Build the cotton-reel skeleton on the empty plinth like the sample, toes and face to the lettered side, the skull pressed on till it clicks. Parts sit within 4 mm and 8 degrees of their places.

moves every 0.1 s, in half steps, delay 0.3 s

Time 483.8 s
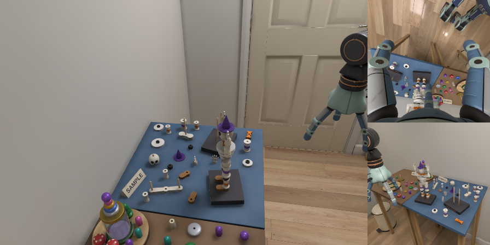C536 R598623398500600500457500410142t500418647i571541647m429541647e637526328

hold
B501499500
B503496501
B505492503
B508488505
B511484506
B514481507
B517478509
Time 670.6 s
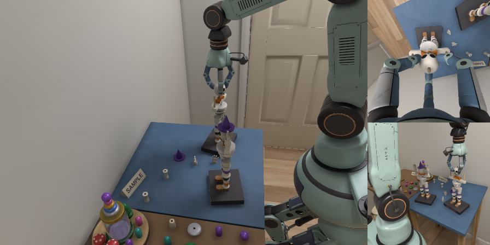C536 R523618466502600500412501452035t500475646i523513646m478513646e590527421

R500502500
hold
hold
R500504500
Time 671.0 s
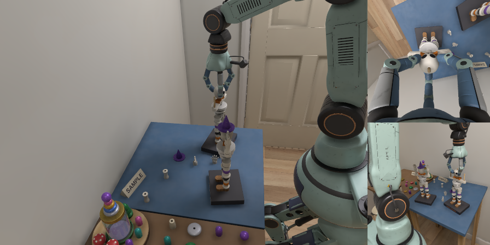C536 R522620466502600500412501452035t500475646i523513646m478513646e589527421

R500510500
R500514500
R500516500t500520491i474485486m523485488
R500522500t500523489i472484484m526484485
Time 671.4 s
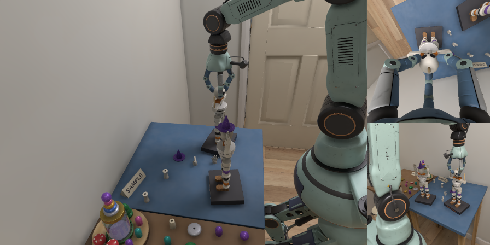C536 R523621466502600500412501452035t500475646i523513646m478513646e589527421

R500524500t500525487i469482481m530483481
R500522500500500498500t500526487i468481480m531482481
hold
R500512500
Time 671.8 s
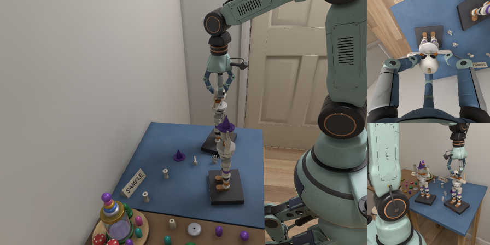C536 R523621466501600500412501452034t500476646i523513646m478513645e589527421

R500502500
R500496500
R500488500
Rt500521490i474485485m524485486
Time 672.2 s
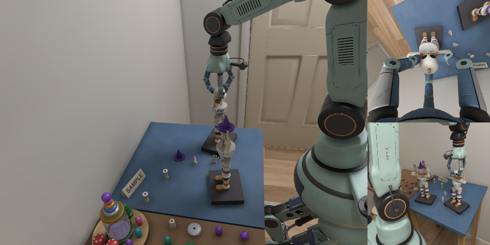C536 R523621466502600500412502452034t500476646i523513646m479513645e589527421

Rt500519492i476487487m522486488
R500498500
Rt500519492
hold
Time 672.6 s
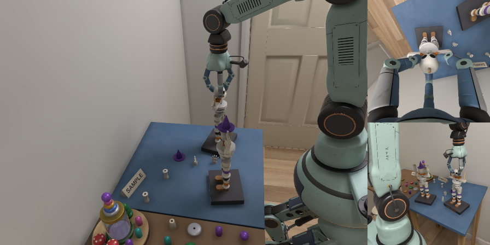C536 R522620466502600500412502452035t500475646i523513646m478513646e589527421

hold
R500504500
R500508500
R500510500
R500510500
hold
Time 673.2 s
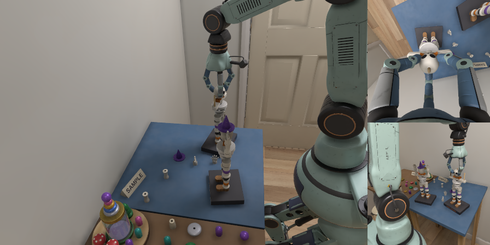C536 R522620466502600500412502452035t500475646i523513646m478513646e589527421

Rt500522490i473485485m525485486
Rt500524488i470483482m528483483
Rt500527486i468482479m531482480
Rt500521491i475486487m524486487
Rt500507498i491495497m509495497
Rt500499500i501500500m499500500
Rt500497500i503501500m497501500
Rt500495500i504502500m496502500
Rt500492500i505503500m494503500
hold
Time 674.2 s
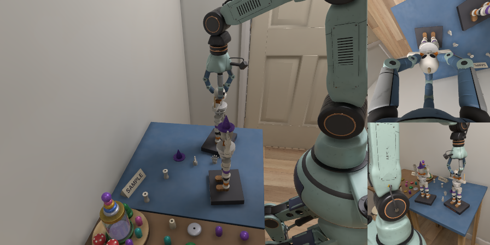C536 R523621466502600500412502452039t500473646i525514646m477514646e589527421

Rt500497500i502502500
hold
hold
hold
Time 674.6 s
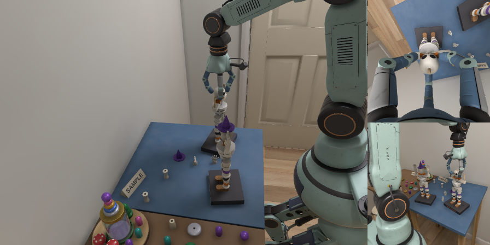C536 R523622466502600500412502452052t500466646i529517646m471517646e589527421

hold
R500484500
R500464500
R500438500
R498420496t500505500i495497500m504498500
R485432487500504500500t500511500i490494500m509495500
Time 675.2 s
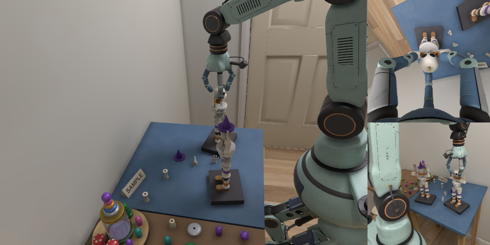C536 R522618466502600500412502452052t500466646i529517646m471517646e590527421

R471458477500506500500
R451498464500510500500t500506498i492495497m508495498
R436532453500514500500t500502500i498498500m502499500
R432552447500514500500t500507498i492495497m508496497
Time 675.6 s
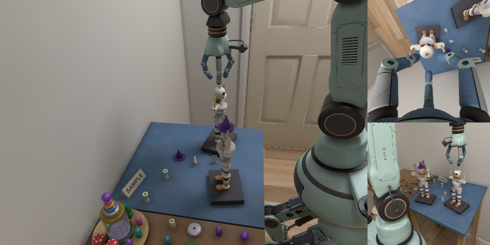C536 R519604463502600500411502454035t500475646i522513647m477513646e592526419

R430558445500514502500t500516494i482490491m518490491
R432564445498514502500t500503499i496498499m504498499
R434568447498514502500t500494503i507504504m494503504
R436572451500514502500i512507506m489506506
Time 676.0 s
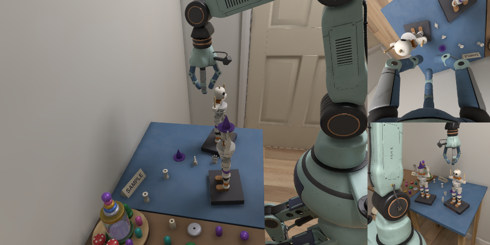C536 R505613452502600501407502464016t500484644i513507643m486508643e582529423

R440576452500512502500
R442580456500512502500
R446584458500512502500
R448586460498510502500
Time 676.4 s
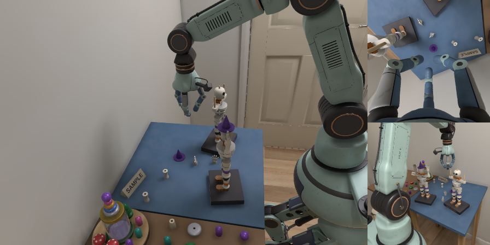C536 R491629441502600501404502473027t500478647i519511646m481511646e569534424

R448586460498510502500
R450586460500510502500
R450584462500510504500
R455576466500510502500
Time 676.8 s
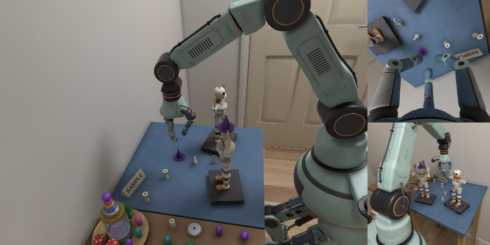C536 R479647432502600500402502481029t500478647i520511646m481511646e554543423

R463566471500508502500
R473548479500506502500
R483528487
R494512494
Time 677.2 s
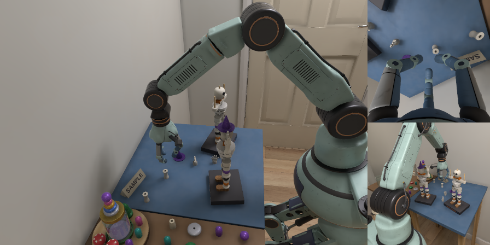C536 R469664425501600501401501488029t500478647i520511646m481511646e541553421

hold
hold
hold
R500500500
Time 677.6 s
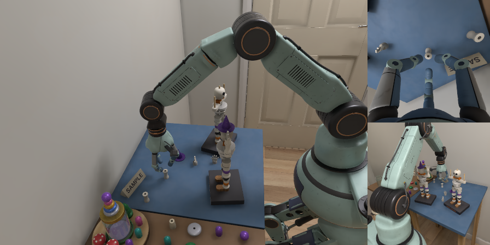C536 R467668423500600501401500490029t500478647i520511646m481511646e538556420

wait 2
R500514500498502500500
R500530500
R500542500
R502546500
R500536500
R500522500
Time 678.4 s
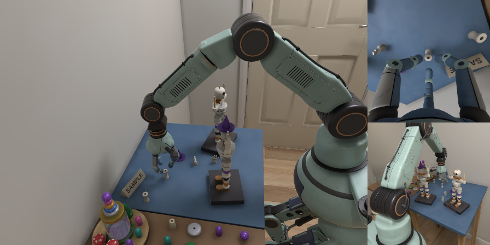C536 R467672423500600500400500491029t500478647i520511646m481511646e536559421

R500510500
hold
hold
Rt500506499i496498500m504498500
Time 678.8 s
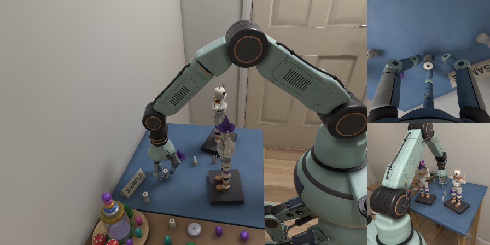C536 R467679423500600500400500491029t500478647i520511646m481511646e534561421

hold
Rt500505500i496498500m504498500
Rt500504500i496497500m504498500
Rt500504500i496498500m504498500
Rt500505500i496497500m504497500
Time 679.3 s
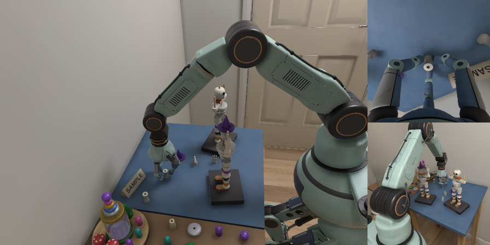C536 R467679423500600500400500491021t500483646i517510647m483510646e534561421

Rt500504500i496498500m504497500
Rt500504500i496497500m504497500
Rt500501499i498499499m502499499
Rt500504497i494497496m506497496
